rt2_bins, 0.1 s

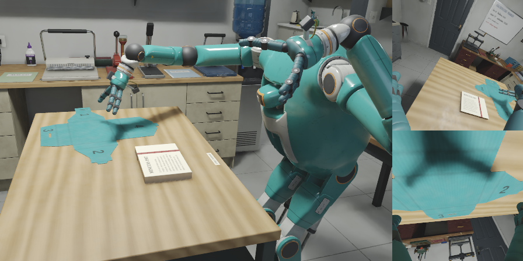R 726 -189 931, 53 17 -83, -15 98 11, 126, tips 0 -102 126, 12 102 129, -12 102 129. L 427 396 1191, 93 -7 -35, 7 -93 37, 126, tips 0 102 126, 12 -100 130, -12 -100 130. Base. Camera 778 1070 1335, -29 -89 -36, -95 30 4

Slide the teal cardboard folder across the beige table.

0 130 124 129 125 126 126 0 128 128 128 128 128 128 128 128 128 128 128 128 128 128 128 0 128 128 128 128 128 128 128 128 128 128 128 128
